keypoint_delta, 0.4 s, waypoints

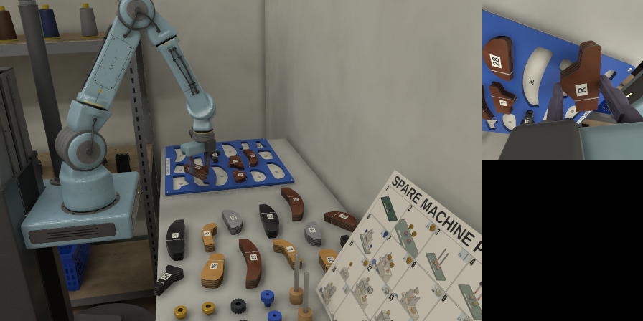R -130 510 1244, 0 100 0, -76 0 -65, 48. Base. Camera 1367, -1 37 93, 100 3 0

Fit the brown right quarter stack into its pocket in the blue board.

R447504512502501470492500532 B500500500
